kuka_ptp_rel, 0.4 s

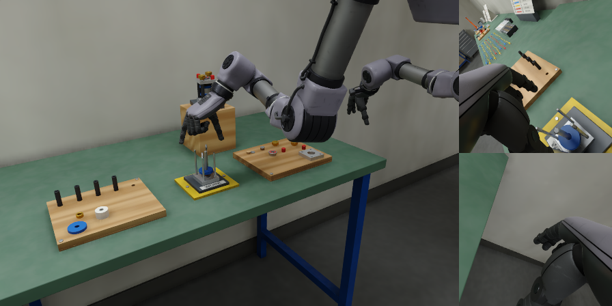R joints 20 0 75 163 55 -172, 612 -205 946, 5 -22 -97, 99 -12 7, 96, tips 15 -12 123, 26 105 124, 5 106 125, -16 106 122, -40 102 103. L joints 10 9 89 -29 -97 84, 446 438 1000, 0 1 -100, 0 -100 -1, 70, tips 15 12 123, 26 -103 125, 5 -43 74, -11 -40 67, -27 -38 59. Torso joints 644. Base. Camera -494 620 1365, 88 -25 -40, -28 -96 -3

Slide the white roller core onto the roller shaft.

R: PTP_REL {A1 0.06, A2 0.15, A3 -0.02, A4 0.11, A5 0.01, A6 -0.06}
L: PTP_REL {A1 -5.70, A2 12.59, A3 1.32, A4 12.95, A5 3.27, A6 3.09}
L: GRIP(45.3)
L: SET_thumb({thumb_x 0.1, thumb_y -13.9, thumb_z -1.8})
L: SET_index({index_x -0.9, index_y 13.7, index_z -6.1})
